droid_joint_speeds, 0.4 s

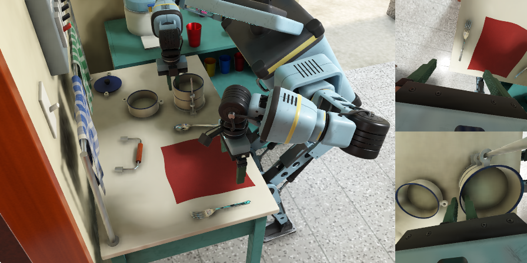R joints 143 35 -102 118 -76 82 -4, 432 -120 218, 0 0 -100, -100 9 0, 17. L joints 26 109 27 113 115 -99 31, 395 431 344, 0 0 -100, 0 -100 0, 110. Torso joints 310. Base. Camera 662 1095 1145, -18 -70 -69, -96 28 -3

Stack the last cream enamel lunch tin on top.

[0.02, 0.00, 0.02, -0.01, 0.03, 0.02, 0.00, 0.73, 0.00, 0.00, 0.00, 0.00, 0.00, 0.00, 0.00, 0.00, 0.000, 0.000, 0.000, 0.000]
